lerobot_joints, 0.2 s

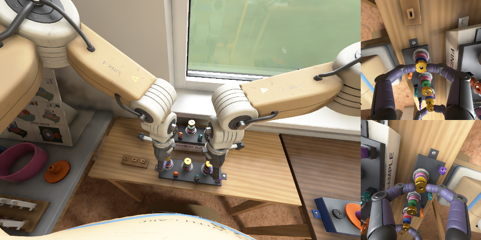R joints 96 0 -110 105 -70 -2 -1, 303 -70 67, 1 0 -100, -97 -26 -1, 18, tips 0 -18 130, 0 17 131. L joints 108 -3 -126 110 -51 3 10, 304 87 67, 0 0 -100, 99 -15 0, 18, tips 0 18 130, 0 -17 130. Torso joints 463. Base. Camera 100 10 584, 61 8 -79, 12 -99 0
{"right_j1.pos": 95.6, "right_j2.pos": 0.3, "right_j3.pos": -110.4, "right_j4.pos": 105.0, "right_j5.pos": -69.6, "right_j6.pos": -2.0, "right_j7.pos": -1.0, "right_grip.pos": 15, "right_thumb_x.pos": 0.0, "right_thumb_y.pos": -17.8, "right_thumb_z.pos": 129.7, "right_index_x.pos": 0.0, "right_index_y.pos": 17.2, "right_index_z.pos": 130.6, "left_j1.pos": 107.6, "left_j2.pos": -2.6, "left_j3.pos": -126.0, "left_j4.pos": 109.9, "left_j5.pos": -50.6, "left_j6.pos": 3.3, "left_j7.pos": 9.7, "left_grip.pos": 15, "left_thumb_x.pos": 0.0, "left_thumb_y.pos": 18.4, "left_thumb_z.pos": 129.5, "left_index_x.pos": 0.0, "left_index_y.pos": -16.6, "left_index_z.pos": 130.3, "t1.pos": 462.6, "forward.pos": 0.0, "left.pos": 0.0, "turn_left.pos": 0.0}

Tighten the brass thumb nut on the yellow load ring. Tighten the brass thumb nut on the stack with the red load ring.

{"right_j1.pos": 95.1, "right_j2.pos": 0.2, "right_j3.pos": -109.6, "right_j4.pos": 104.4, "right_j5.pos": -70.6, "right_j6.pos": -1.9, "right_j7.pos": 26.1, "right_grip.pos": 3, "right_thumb_x.pos": 0.0, "right_thumb_y.pos": 0.5, "right_thumb_z.pos": 117.9, "right_index_x.pos": 0.0, "right_index_y.pos": -11.0, "right_index_z.pos": 110.8, "left_j1.pos": 109.8, "left_j2.pos": -4.1, "left_j3.pos": -128.8, "left_j4.pos": 110.2, "left_j5.pos": -46.9, "left_j6.pos": 4.3, "left_j7.pos": -16.6, "left_grip.pos": 3, "left_thumb_x.pos": 0.0, "left_thumb_y.pos": 0.2, "left_thumb_z.pos": 118.2, "left_index_x.pos": 0.0, "left_index_y.pos": 10.7, "left_index_z.pos": 110.7, "t1.pos": 461.9, "forward.pos": -0.1, "left.pos": 0.0, "turn_left.pos": 0.0}
